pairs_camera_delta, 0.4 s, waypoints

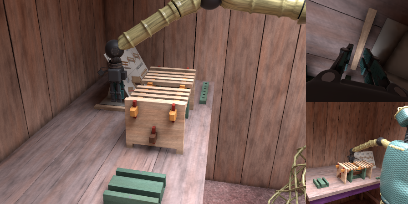R -170 -25 1419, 1 92 40, 19 -39 90, 31. Base. Camera 621, 0 -92 -40

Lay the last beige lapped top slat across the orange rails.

position x=+2 y=+40 z=+27 rotation rx=+0.2 ry=-0.3 rz=+0.5 | base forward=+0 left=+0 turn_left=+0.0
